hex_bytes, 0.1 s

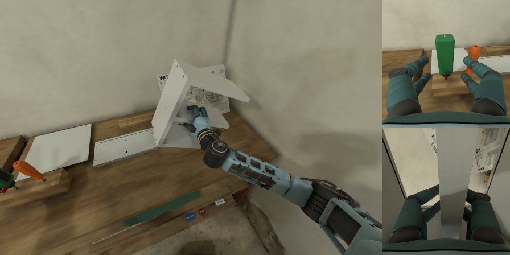R 1 368 463, -33 1 94, -41 90 -15, 10, tips 18 -11 129, 19 15 131, -19 15 131, -19 -11 130. L -630 430 160, -25 18 95, 97 2 25, 62, tips 19 39 131, 19 -40 131, -19 -39 131, -19 39 131. Base. Head -3 45. Camera 612, 0 70 71, 100 0 0

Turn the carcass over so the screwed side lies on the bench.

8048127FD7FD7FF6ECFFF80080080080080080080080080080080080080080080080080080071F800800800800800800800800800800800800800800800800800
